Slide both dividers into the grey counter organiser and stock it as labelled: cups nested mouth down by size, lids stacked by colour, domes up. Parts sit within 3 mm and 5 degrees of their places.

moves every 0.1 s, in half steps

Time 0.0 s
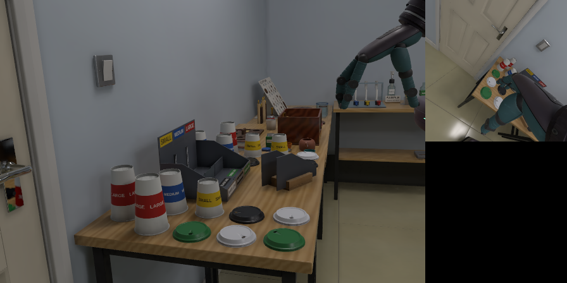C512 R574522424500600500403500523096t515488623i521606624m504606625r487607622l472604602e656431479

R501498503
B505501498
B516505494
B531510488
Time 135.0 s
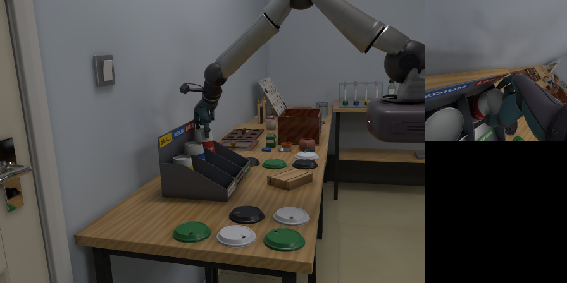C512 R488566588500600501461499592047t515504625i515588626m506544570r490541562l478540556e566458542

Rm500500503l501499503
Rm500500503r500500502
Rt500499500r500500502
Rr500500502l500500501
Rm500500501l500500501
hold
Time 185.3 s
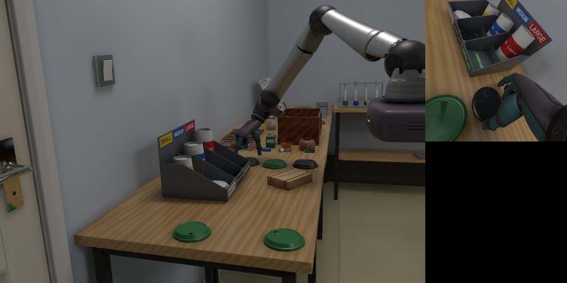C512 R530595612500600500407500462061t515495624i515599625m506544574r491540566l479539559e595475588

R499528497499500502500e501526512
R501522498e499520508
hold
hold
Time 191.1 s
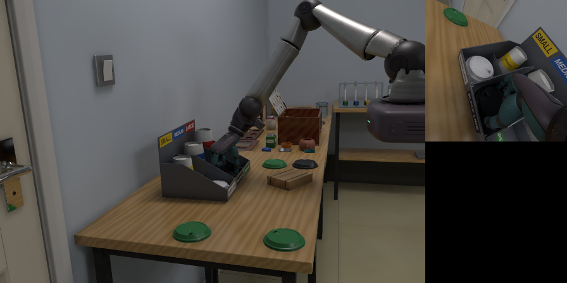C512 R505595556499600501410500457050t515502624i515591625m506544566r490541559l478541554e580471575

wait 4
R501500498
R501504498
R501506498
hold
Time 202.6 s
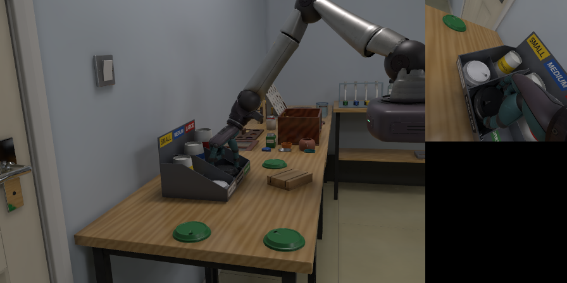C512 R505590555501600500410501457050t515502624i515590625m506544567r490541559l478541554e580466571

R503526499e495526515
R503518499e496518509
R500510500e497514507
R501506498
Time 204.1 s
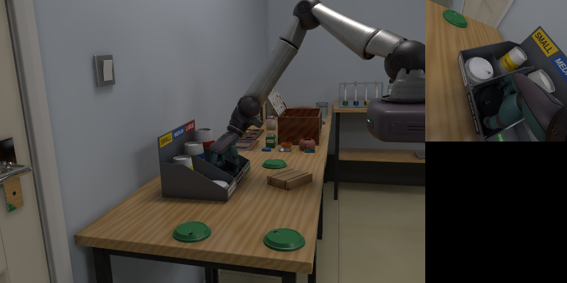C512 R505594555501600500409501457050t515502624i515590625m506544567r490541559l478541554e579470574

hold
hold
R504498502
R505498504
R503498503
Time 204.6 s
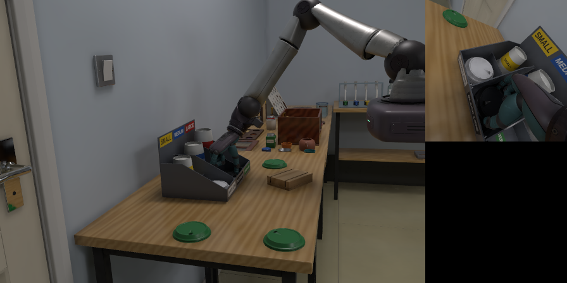C512 R505594555501600500409501457050t515502624i515590625m506544567r490541559l478541554e579470574

hold
hold
hold
hold
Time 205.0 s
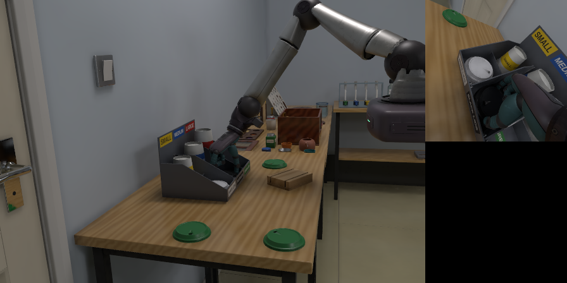C512 R505594556501600500409501457051t515501624i515590625m506544567r490541559l478541554e579470574

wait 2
Rt500503500i500497500
Rt501500500i500499500
Rt500498500i500502500
Rt500496500i500504500
Rt499493500i500508500m500500502r500500502l500500501
Rt500496500i500506500m500500505l500500502
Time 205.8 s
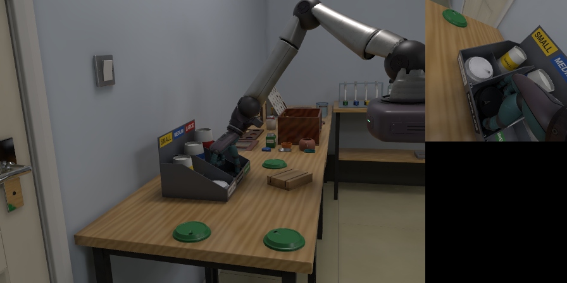C512 R505594556501600500409501457058t515497624i515596625m506544567r490541559l478541554e579470574

Rm500500506l500500503
Rr500500502l500500502
Rm500500503l500500502
Rr500500502
R503496499r500500502
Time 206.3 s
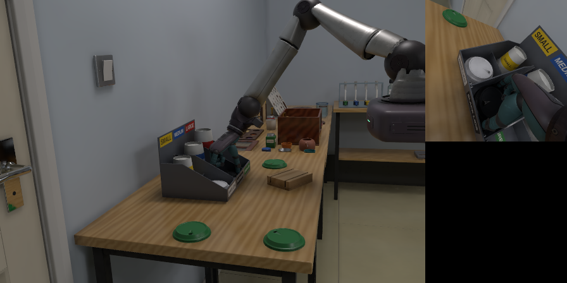C512 R505594556501600500409501457061t515495624i515599625m506543574r490541563l478541557e579470574

Rr500500502l500500501
R503486499r500500502
R502470501l501499501
R512452503r500499502l501499501
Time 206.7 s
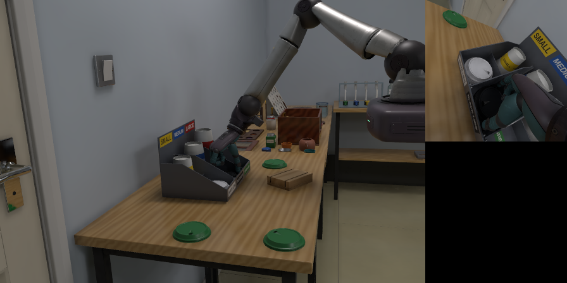C512 R505593556501600500409501457061t515495624i515599625m506543574r490541565l478540558e579469573

R527440508r500499501
R552444516500502500500
R576458527e569458521
R596476540500502500500
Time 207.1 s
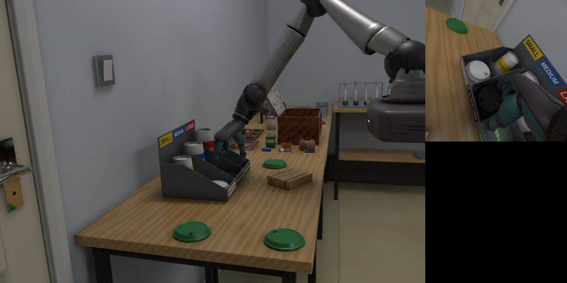C512 R512584558501600500409501458061t515495624i515599625m506543574r490540566l479540559e586460572

R610490553500502500500
R614502565
R614510574500502500500
R606516583500502500500e586506544
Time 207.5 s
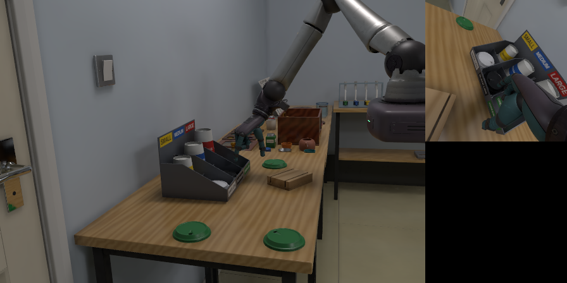C512 R529583567501600500409501459061t515495624i515599625m506543574r490540566l479540559e601458580

R600518592500502500500
R590522598500504500500
R581530603
R569536602e526526526
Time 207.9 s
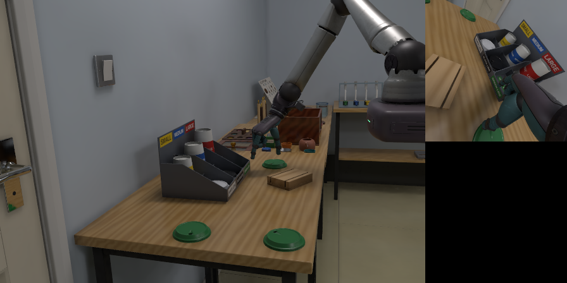C512 R545587583500600500408500461061t515495624i515599625m506543574r490540566l479540559e613460586

R558538597500502500500
R543534582
R532526562
R521518542
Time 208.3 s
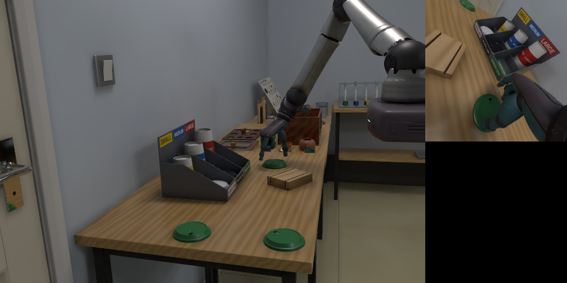C512 R553593597500600500408500461061t515495624i515599625m506543574r490540566l479540559e615465590

R513510525
R507506514
hold
hold
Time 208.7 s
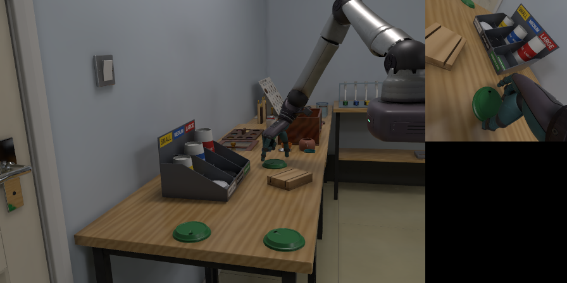C512 R554595601500600500408500462061t515495624i515599625m506543574r490540566l479540559e615467591

hold
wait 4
R500498496
hold
hold
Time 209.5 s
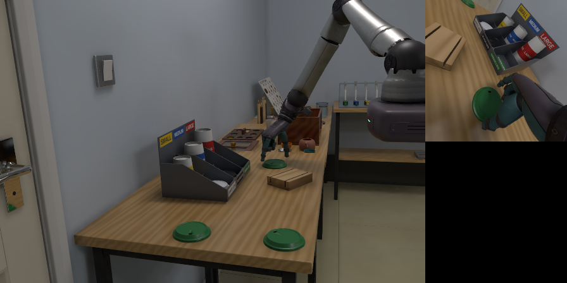C512 R554595601500600500408500462061t515495624i515599625m506543574r490540566l479540559e615467590

hold
hold
R501510498
R498522499501502503500
R498528499
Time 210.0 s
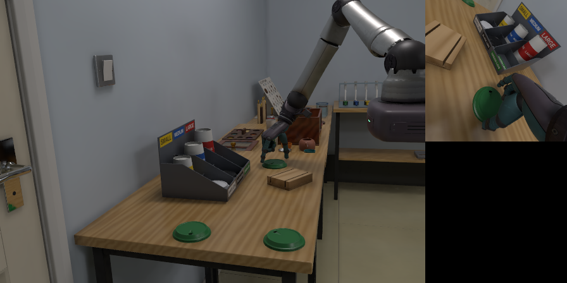C512 R554597601500600500408500462061t515495624i515599625m506543574r490540566l479540559e615468591

R500522500
R501512498
hold
hold
hold
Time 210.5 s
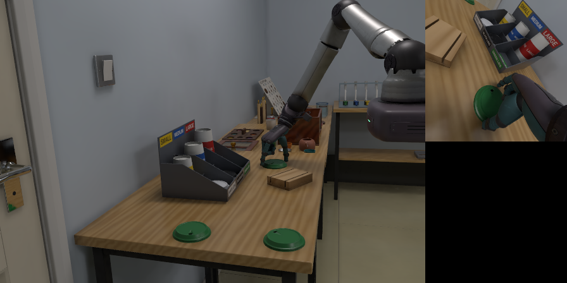C512 R553599601499600500407499462061t515495624i515599625m506543574r490540566l479540559e616471593

Rt500507500i501494500
Ri501489500
Rt500506500i500494500
Ri499500500
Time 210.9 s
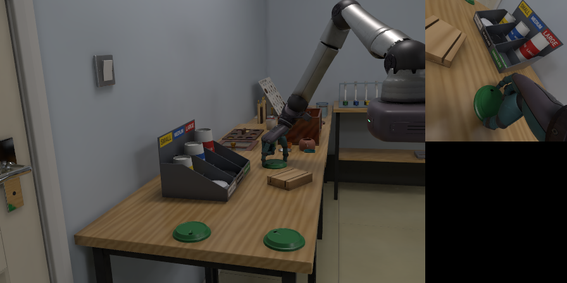C512 R553599601499600500407499462052t515500624i515592625m506543574r490540566l479540559e616471593

Rt500507501i500497501m500500499r500500499
Rt500507501i500494501m500500497r500500497l500500498
R501496498i501492501
R501482498m500500497r500500497l501500497
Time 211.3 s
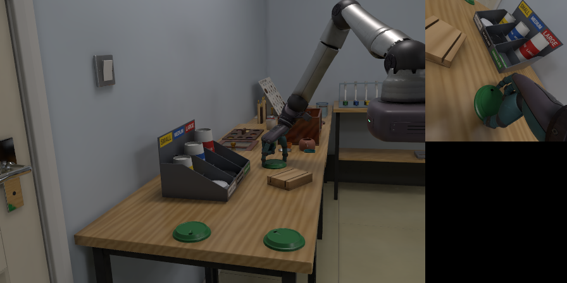C512 R553599601499600500407499462050t515502625i515591626m506543571r490540563l479540557e616471593

R498464495t500506500m500500497r500500497e500472485
R481442488501498498500i500494500m500500497r500500497l500500498e490454472
R460426476m500500497r500501498l500500498
R435422463500496500500
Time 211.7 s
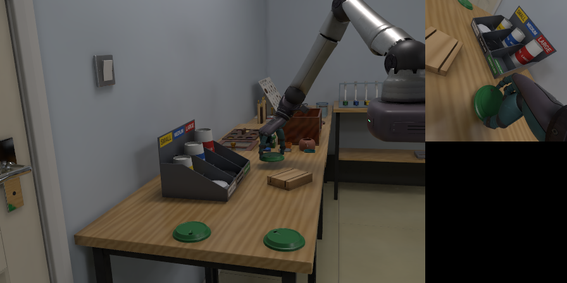C512 R550590599500600500408500462050t515502624i515591626m506544567r491541560l479540555e614465589

R416424452500496500500
R404430445500496500500r499501499l500501499
R398436444500496500500
R400446445500496500500e440476452
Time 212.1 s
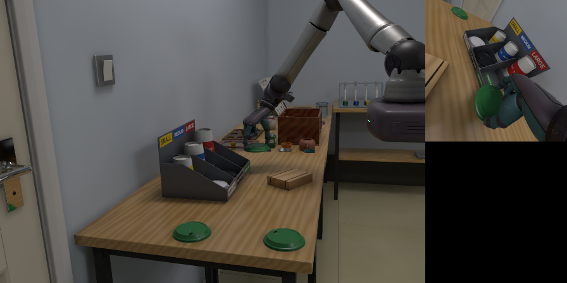C512 R534579591500600500409500459050t515502624i515591625m506544567r490542559l478541554e605457580

R405458448e443488460
R411480450500496500500e445502472
R418498453
R434510462
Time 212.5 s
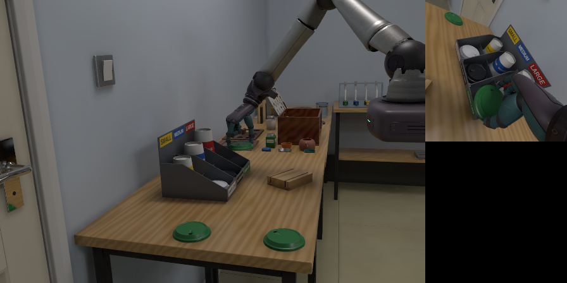C512 R519576583501600500409501458050t515502624i515591625m506544567r490542559l478541554e595456575

R451512472
R470508483
R482504490
R492502494
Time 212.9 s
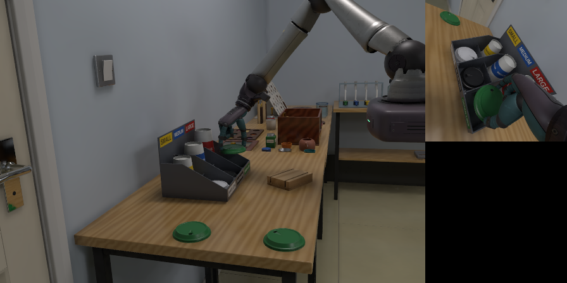C512 R514577580500600500409500458050t515502624i515591625m506544567r490542559l478541554e590458573

hold
hold
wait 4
R504498502
hold
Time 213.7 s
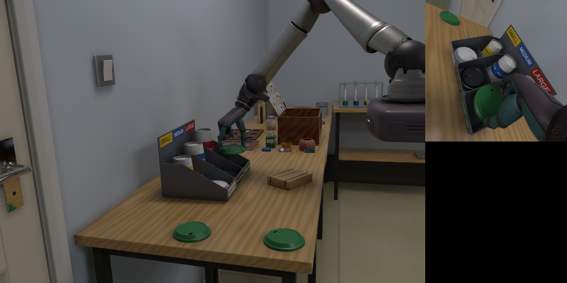C512 R513577580500600500409500458050t515502624i515591625m506544567r490542559l478541554e590459573

hold
hold
hold
R500516500500498500500
R500538500
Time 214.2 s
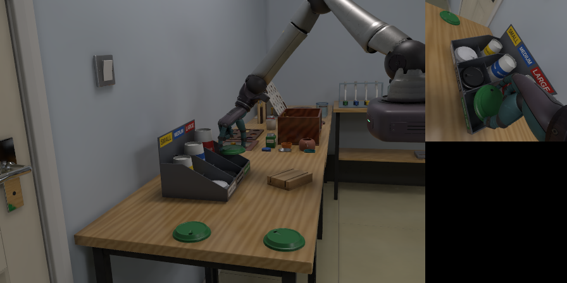C512 R514578580500600500410500457050t515502624i515591625m506544567r490542559l478541554e590459573

R500564500
R500580500e488564538
R500578500
R503568499
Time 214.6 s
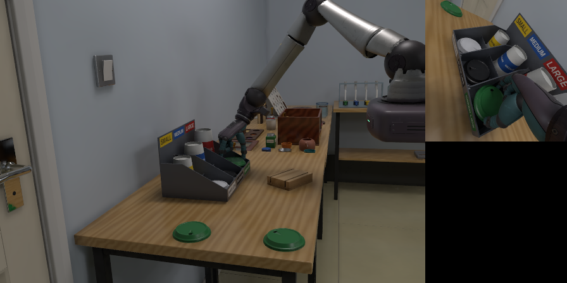C512 R513591581501600500410501457050t515502624i515591625m506544567r490542559l478541554e587468578

R501548498
R503534499
R503522499
R502514501
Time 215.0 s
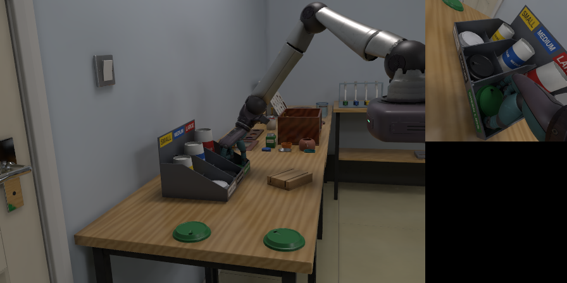C512 R513597581500600500410500457050t515502624i515591625m506544567r490542559l478541554e586473581

hold
hold
Rt502506501m500501499
hold
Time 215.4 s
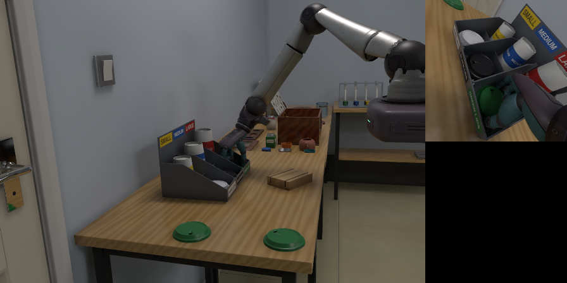C512 R513597581500600500410500457051t516502624i515591625m506544566r490542559l478541554e586474582

hold
hold
R502498496t499507500
hold
R500498496
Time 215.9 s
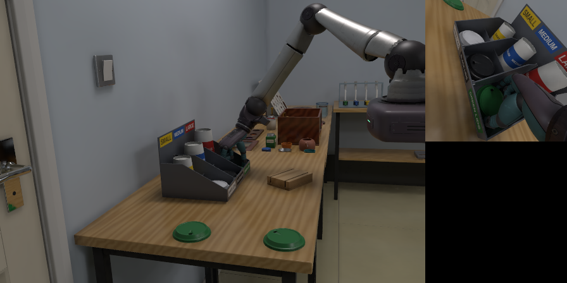C512 R513597580500600500410500457051t516502624i515591625m506545566r490542559l478541554e586474582

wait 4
Rt500503500i500497500
R503498499t501500500i500499500
Rt500498500i500502500
Rt500496500i500504500
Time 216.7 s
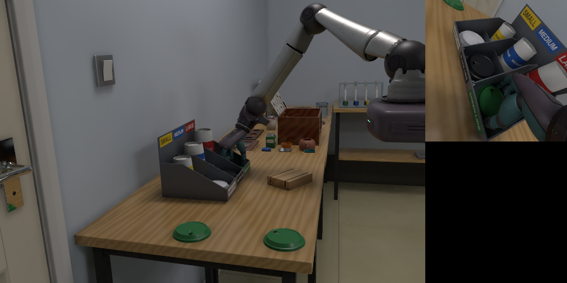C512 R513597580500600500410500457053t516501624i515592625m506545566r490542559l478541554e586474581

Rt500494500i500506500m500500502r500500502l500500501
Rt500495500m500499505r500498503l500500502
Rm500500505r500498503l500500503
Rm500499505r500499503l500500502
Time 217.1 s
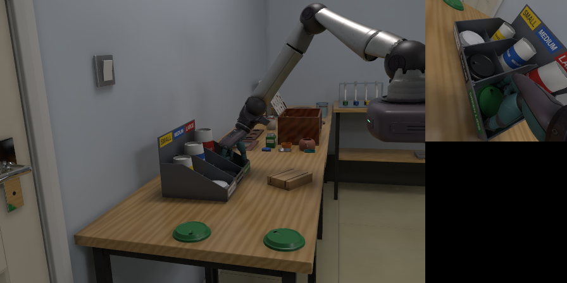C512 R513597580500600500410500457061t515495624i515598625m506544570r490540562l478541556e586474581

Rl500500502
Rm500500502r500500502
Rm500500501r500500502
R501496498m500500501l501500501
R501486498r500501502
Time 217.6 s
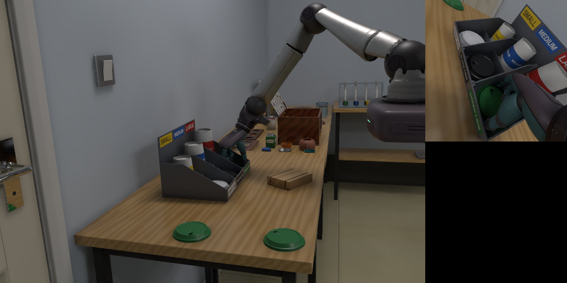C512 R513597580500600500410500457061t515495624i515599625m506543574r490540565l478541558e586474581

R503468499
R503442499l500499501
R503410499e516434468
R500390496
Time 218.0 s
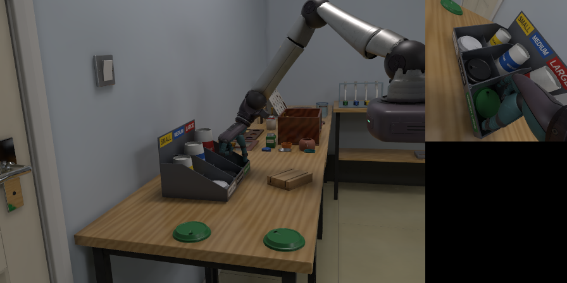C512 R513590580500600500410500457061t515495624i515599625m506543574r490541566l478540559e587468578

R499382493
R496394479500498500500
R491414457
R484444432e501456457
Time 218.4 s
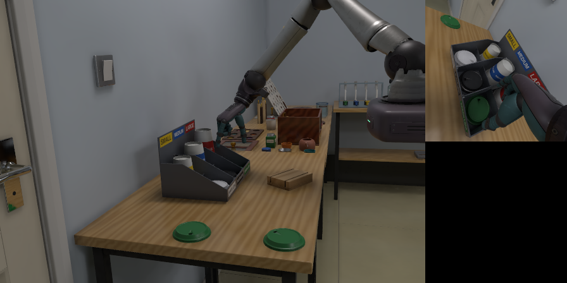C512 R512572578500600500410500457061t515495624i515599625m506543574r490541566l478540559e590455570

R477472407
R473494388
R469508375
R468514368e465500465
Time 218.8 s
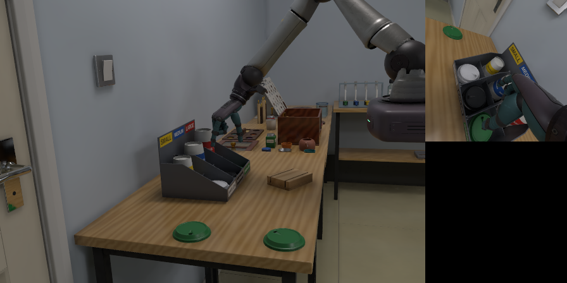C512 R508569561500600500410500456061t515495624i515599625m506543574r490541566l478540559e587451563

R467516366500498500500
R467516366
R468516364
R468516364
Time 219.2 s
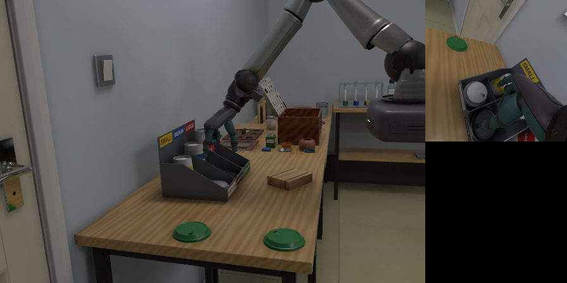C512 R502572539500600500410501455061t515495624i515599625m506543574r490541566l478540559e580452556

R468514364499500502500
R467518366
R468522368
R470530369500498500500
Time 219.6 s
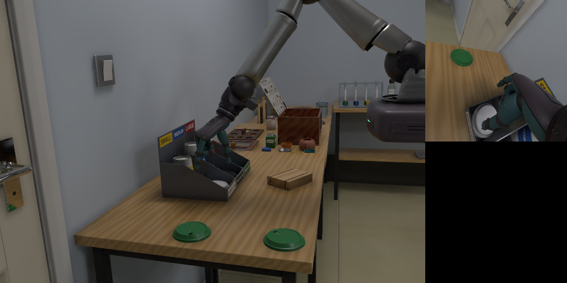C512 R496575517500600500410500455061t515495624i515599625m506543574r490541566l478540559e572454547

R469536371
R468542373
R468544373
R468544373499500502500
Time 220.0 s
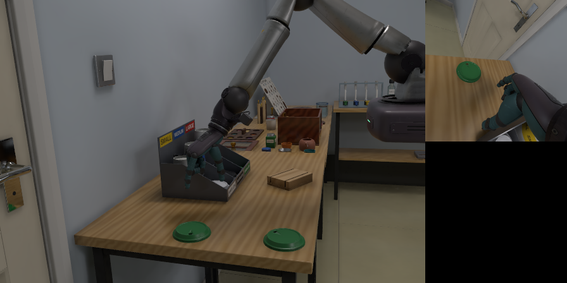C512 R490582496501600500411501455061t515495624i515599625m506543574r490541566l478540559e562460534

R470544373
R470542378
R473538388499498502500
R478532405
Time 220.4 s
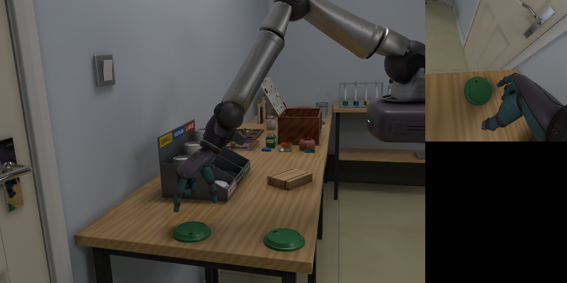C512 R485589476500600500411500455061t515495624i515599625m506543574r490541566l478540559e555468518

R485524430
R492518457
R495514481
R500510496
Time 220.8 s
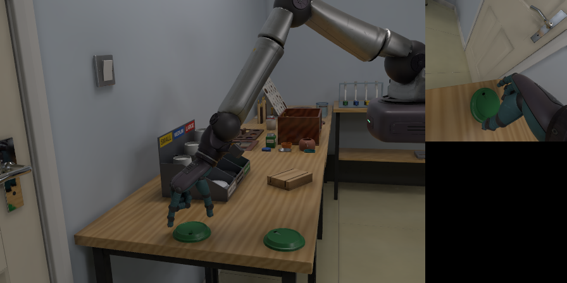C512 R482593467500600500411500454061t515495624i515599625m506543574r490541566l478540559e553472509

hold
R502500501
hold
hold
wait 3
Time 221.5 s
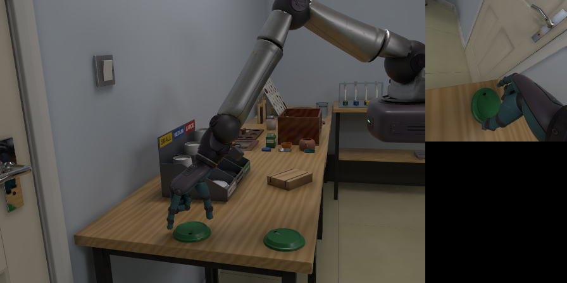C512 R482594467500600500411500454061t515495624i515598625m506543574r490541566l478540559e553473509

R503498503
hold
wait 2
R505512502
R507524503
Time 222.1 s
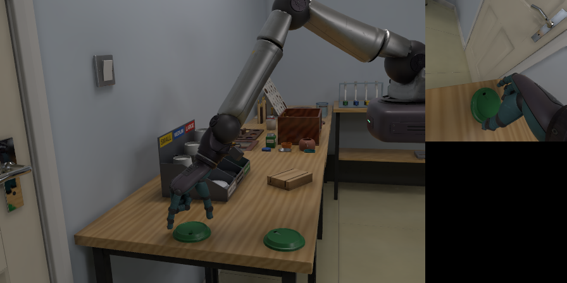C512 R482594467500600500411500454061t515495624i515599625m506543574r490541566l478540559e553473510

R507530505
R505524504500500500500
hold
hold
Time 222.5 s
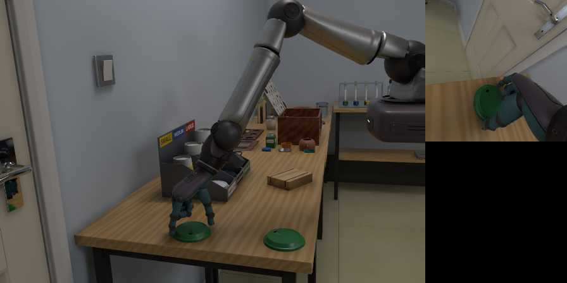C512 R483599467500600500411500454061t515495624i515598625m506543574r490541566l478540559e550478515

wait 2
Rt500512500i500489500
Rt500505501i500495501m500500499r500500499
Rt500503500i500497500m500501500
Rt499501500i500498500
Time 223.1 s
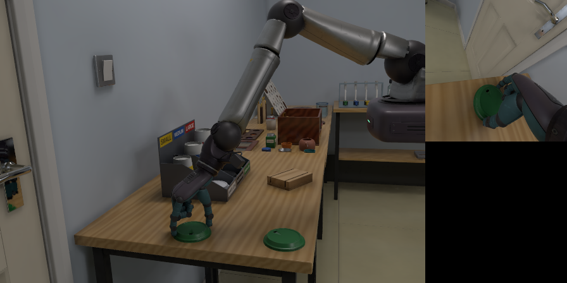C512 R483599468500600500411500454053t515500625i515593626m506543574r490541566l478540559e550478515

Rt500506500i500493500m500500498r500500498l501500498
Rm500500497r500500497
R504488502t500506500m500500497r500500497l501500497
R503472503t500506500m500500497r500500497
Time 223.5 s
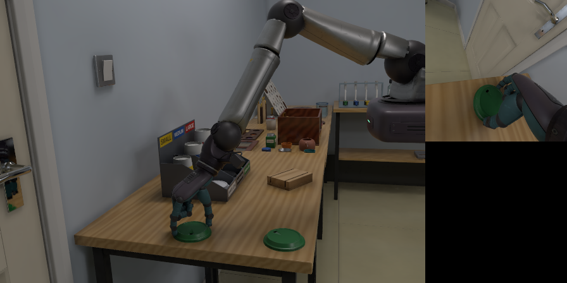C512 R483599468500600500411500454051t515501624i515591625m506544571r490540563l479540557e550478515

R507452514i500494500m500500497r500500497l500500498
R512438533m500500497l500501498
R520436563500502500500
R527438593t501507501m500500498r500501498
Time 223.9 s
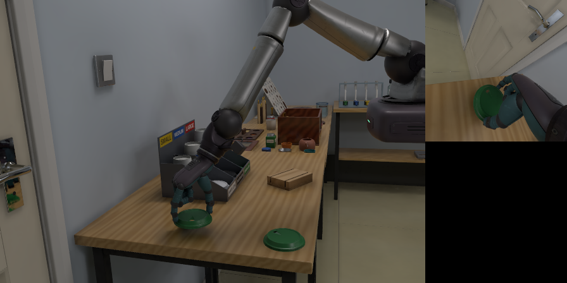C512 R484590472500600500411500454051t515501624i515591625m506544568r490540560l479540554e554469515

R534444613
R536446623
R539446626
R539446626e554444561
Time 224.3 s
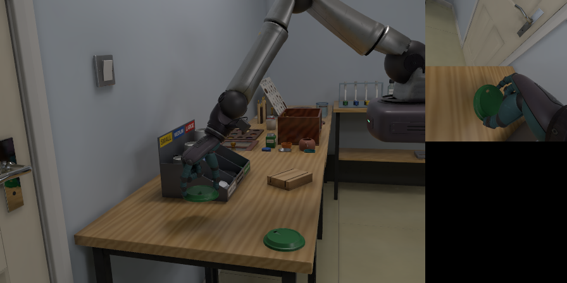C512 R489581490500600500411500455051t516502625i514591625m506544566r490541559l479541554e561460530

R538450628501502498500e555448554
R539456631t499506500i501494501e554454552
R538466632e550464555
R539478635e546476559
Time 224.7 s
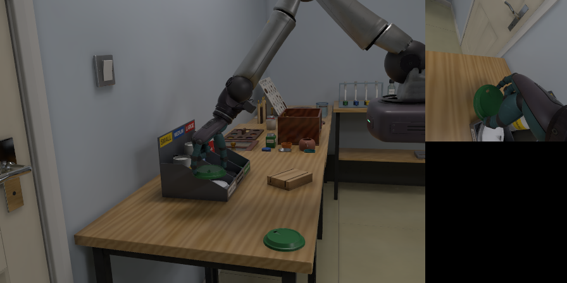C512 R495574511500600500410500456051t515502624i515591625m506544566r490541559l479541554e570452540

R538488637e541486561
R540494638500502500500e539492561
R538496637
R538496637
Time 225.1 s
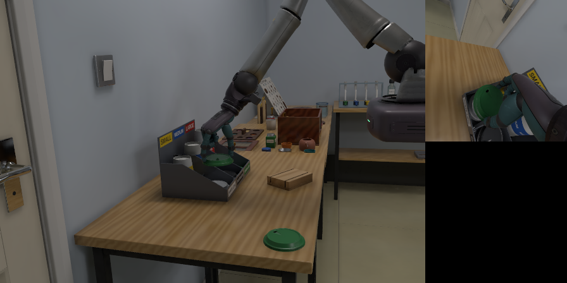C512 R501572533500600500410500456051t515502624i515591625m506544566r490541559l479541554e577450550

R538496637
R538496637e530504546
R538496637500502500500t501506501e529508548
R540498638
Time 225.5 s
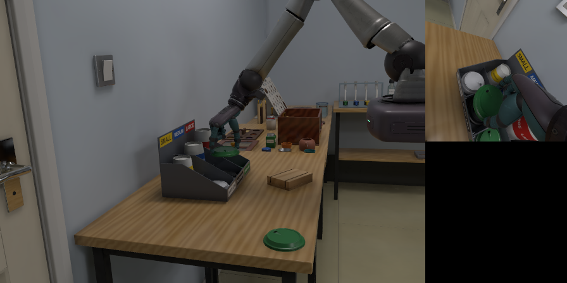C512 R507572556500600500410500456051t515502624i515591625m506544566r490541559l479541554e583450557

R537502630
R533512615
R526520590
R518526563
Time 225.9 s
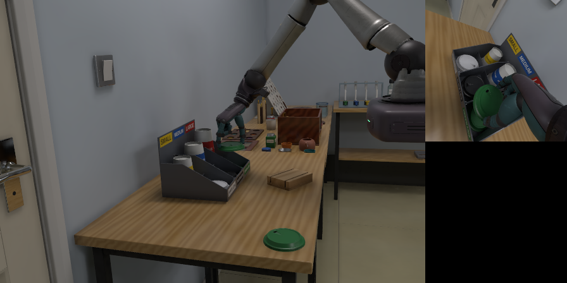C512 R513573575500600500410500457051t515501625i515591626m506544566r490541559l479541554e585453564

R512526538e502524529
R508520521
R505512509
R505506504
